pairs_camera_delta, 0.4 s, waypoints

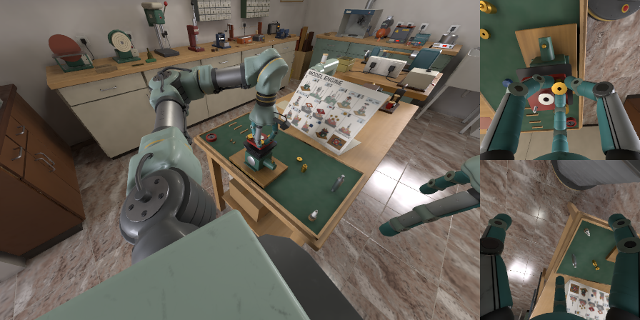R 309 103 244, 0 71 70, -52 -60 61, 142, tips 0 -82 147, 71 41 147, -71 41 147. L 77 -68 585, 0 71 71, -41 64 -65, 19, tips 0 16 147, 15 -10 147, -16 -9 147. Base. Head 59 45. Camera 538, 0 -71 -70

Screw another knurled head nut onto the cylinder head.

R: position x=+0 y=+0 z=+0 rotation rx=+0.1 ry=+0.0 rz=+0.0 | L: position x=+0 y=+0 z=+0 rotation rx=+0.2 ry=+1.3 rz=+1.3 grip=+10 thumb thumb_x=+0 thumb_y=+4 thumb_z=-1 index index_x=+4 index_y=-2 index_z=-1 middle middle_x=-3 middle_y=-2 middle_z=-1 | base forward=+0 left=+0 turn_left=+0.0
